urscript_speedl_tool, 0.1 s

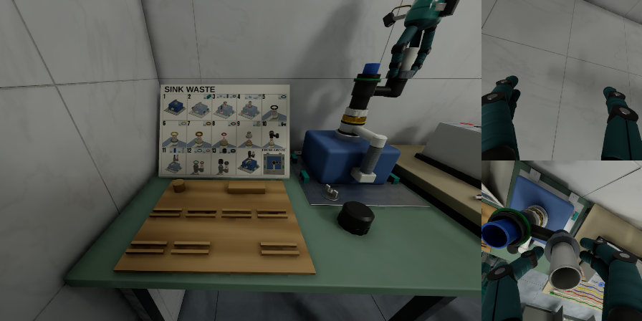R 417 -5 479, 0 100 1, 88 -1 48, 55, tips 0 -37 146, 12 36 146, -12 35 147. L -145 -617 117, -77 10 63, 20 97 10, 126, tips 0 75 145, 12 -74 147, -12 -74 147. Base. Head -27 29. Camera 284, 0 48 88, 100 0 0

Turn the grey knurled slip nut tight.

speedl(in_tool([-0.004, 0.000, -0.002, 0.01, -0.01, -2.00]), a=5) # right
rq_move(142) # right
set_thumb([0.000, 0.000, 0.000]) # right
set_index([0.000, 0.000, 0.000]) # right
set_middle([0.000, 0.000, 0.000]) # right
speedl(in_tool([0.000, 0.000, 0.000, 0.00, 0.00, 0.00]), a=5) # left
rq_move(0) # left
set_thumb([0.000, 0.000, 0.000]) # left
set_index([0.000, 0.000, 0.000]) # left
set_middle([0.000, 0.000, 0.000]) # left
set_base([0.000, 0.000, 0.00])
set_head([0.00, 0.00])
